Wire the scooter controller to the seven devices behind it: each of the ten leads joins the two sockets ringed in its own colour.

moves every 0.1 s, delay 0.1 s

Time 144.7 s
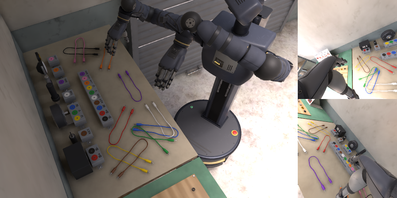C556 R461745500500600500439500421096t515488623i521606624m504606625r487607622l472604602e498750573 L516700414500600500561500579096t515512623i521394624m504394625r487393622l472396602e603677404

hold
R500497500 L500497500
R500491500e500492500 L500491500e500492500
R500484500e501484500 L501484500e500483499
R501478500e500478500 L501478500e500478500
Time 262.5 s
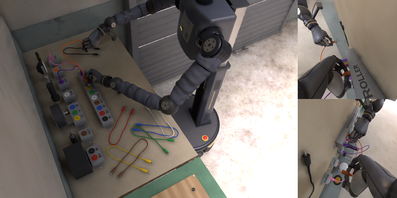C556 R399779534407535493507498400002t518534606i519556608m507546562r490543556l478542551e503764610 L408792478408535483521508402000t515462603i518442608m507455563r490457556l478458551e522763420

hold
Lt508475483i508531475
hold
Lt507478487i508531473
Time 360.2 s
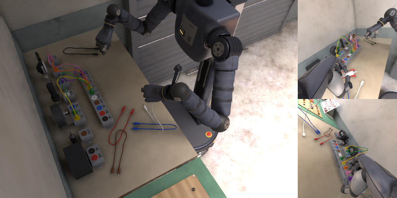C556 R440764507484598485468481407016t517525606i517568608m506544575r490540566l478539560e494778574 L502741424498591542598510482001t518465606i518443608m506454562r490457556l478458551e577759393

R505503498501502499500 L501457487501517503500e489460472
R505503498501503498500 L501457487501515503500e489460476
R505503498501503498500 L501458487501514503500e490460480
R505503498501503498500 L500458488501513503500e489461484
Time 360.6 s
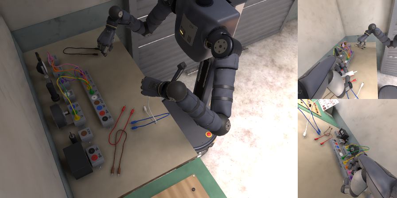C556 R443765506486598487463483408016t517525606i517568608m506544575r490540566l478539560e495778573 L503722418505590543589515458001t518465606i518443608m506454562r490457556l478458551e572741382

R505503498502503499500 L500457489501512503500e488462487
R504503498502503499500 L501457492502511503500e487463490
R504503498501502498500 L500457500502510503500e483467494
R505503498501502498500 L499458508501508503500e484468496
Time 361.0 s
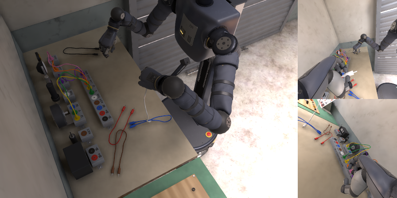C556 R445766505487599490459486410016t517525606i517568608m506544575r490540566l478539560e496779572 L503703414509590543579520443001t518465606i518443608m506454562r490457556l478458551e565725378

R505503498501503499500 L498465521501507503500e484475499
R505502498501503499500 L498472534502506503500e478486504
R505503498501503498500 L498483546502505503500t502491495i502509495e479496506
R504503498501503498500 L496492554502504503500t502489494i502510494
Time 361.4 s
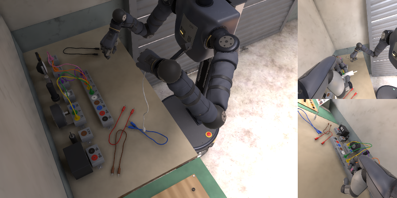C556 R447767504489599492456488411016t517525606i517568608m506544575r490540566l478539560e496780571 L503690422509589544573524435001t518465606i518443608m506454562r490457556l478458551e559717378

R504503498501502498500 L496499558502502503500t502488494i503512494
R504503498501503498500 L496503560503500503500t501487493i502513492
R505503498501503499500 L496504561503499503500t501485492i503514491e473508514
R506503498501502499500 L496505561502498503500t502484491i503514491
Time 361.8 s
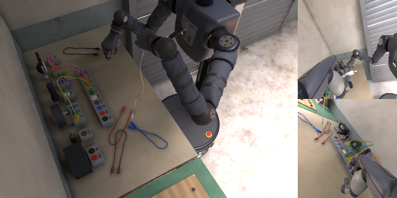C556 R449769504492599494451491413016t517525606i517568608m506544575r490540566l478539560e497780570 L501688448507589546569529433001t518465606i519444608m506454562r490457556l478458551e550718382

R505503498501502498500 L494508560502497503500t502484491i501515490
R504503498501503498500 L491513557502496502500
R505503497501503499500 L488521545502497502500
R506504497501503499500 L484528530
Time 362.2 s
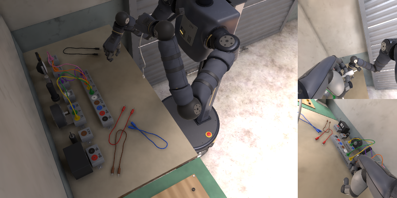C556 R451770503494600496448493415016t517525606i517568608m506544575r490540566l478539560e498781568 L498692475502588548570533437001t518465606i519444608m506454562r490457556l478458551e537719389

R505504497501503498500 L478530513501499501500
R505503497501503498500 L474527499
R506503497501503498500 L471523493t501486492i502513492
R507504497501502498500 L469520493t500491495i501509495
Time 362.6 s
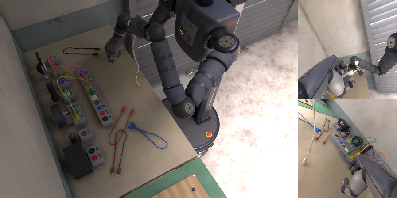C556 R454772501496600498443496418016t517525606i517568608m506544575r490540566l478539560e500782567 L487705482501587549571534438001t518465606i519444608m506454562r490457556l478458551e534728394

R506504498501502499500 L467517493t501490495
R505504498500502499500 L466515493t501488494i502511493
R505503497500502499500 L465514493t502486493i503512493
R505503497501502499500 L466513493t502485491i503514491
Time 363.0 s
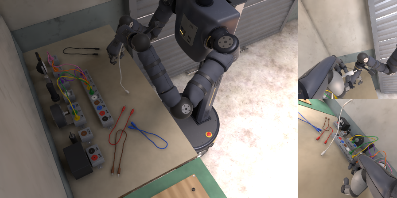C556 R456774500498600499441498420016t517525606i517568608m506544575r490540566l478539560e502783566 L472713478501587549571534438001t518465606i519444608m506454562r490457556l478458551e531732397

R505503498501502499500 L469511493t502484491
R504502498500501499500 L473509494
R502501499 L481506496
R501501500 L488504498t501486493i503513492
